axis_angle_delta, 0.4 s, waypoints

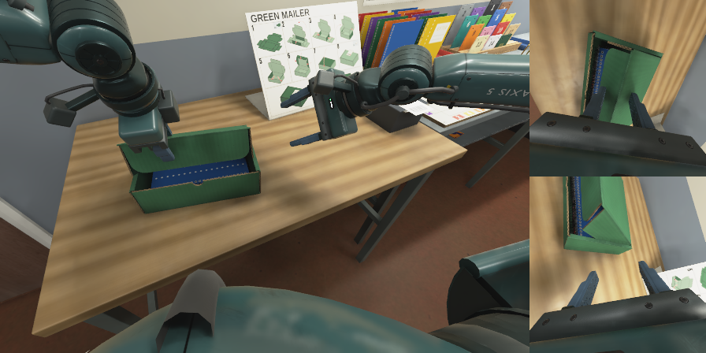R 482 -173 139, 56 54 -63, 71 7 70, 72. L 466 78 145, 39 -1 -92, 92 1 39, 42. Base. Head -14 46. Camera 107 -20 396, 67 -17 -72, -24 -97 0

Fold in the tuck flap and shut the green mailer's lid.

right position: 0.3 -10.7 0.2; rotation: -0.42 -0.70 -0.58 9.1; gripper: 6.4
left position: -0.9 0.3 -2.7; rotation: 0.02 -1.00 0.07 9.3; gripper: 4.0
base: 0.0 0.0 0.0
head: 0.1 -0.1
